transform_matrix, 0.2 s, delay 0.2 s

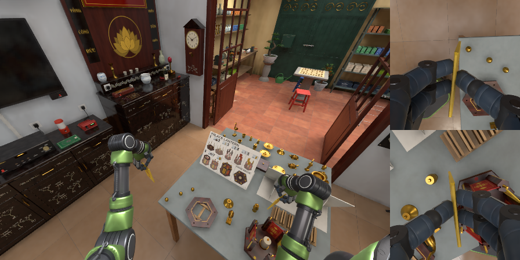R 461 -481 1120, 7 -15 -99, -94 -35 -1, 0, tips 0 -8 144, 12 8 146, -12 8 146. L 651 191 1216, 10 10 -99, 65 -76 -1, 0, tips 0 7 145, 12 -8 146, -12 -8 146. Base. Head -6 38. Camera 120 -10 1841, 78 -9 -62, -11 -99 0
right matrix: 0.339 -0.939 0.068 0.461 -0.927 -0.345 -0.149 -0.481 0.163 -0.012 -0.986 1.120; gripper: 0.000; thumb: 0.000 -0.008 0.144; index: 0.012 0.008 0.146; middle: -0.012 0.008 0.146
left matrix: 0.755 0.648 0.100 0.651 0.640 -0.762 0.097 0.191 0.139 -0.009 -0.990 1.216; gripper: 0.000; thumb: 0.000 0.007 0.145; index: 0.012 -0.008 0.146; middle: -0.012 -0.008 0.146
base: 0.000 0.000 0.000
head: -0.110 0.660

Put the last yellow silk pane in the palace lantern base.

right matrix: 0.071 -0.995 -0.067 0.423 -0.988 -0.060 -0.145 -0.419 0.141 0.077 -0.987 1.110; thumb: 0.000 0.006 0.137; index: 0.012 -0.004 0.141; middle: -0.012 -0.004 0.141
left matrix: 0.755 0.647 0.100 0.651 0.640 -0.762 0.096 0.191 0.139 -0.008 -0.990 1.216; thumb: 0.000 -0.006 0.139; index: 0.012 0.005 0.141; middle: -0.012 0.006 0.140
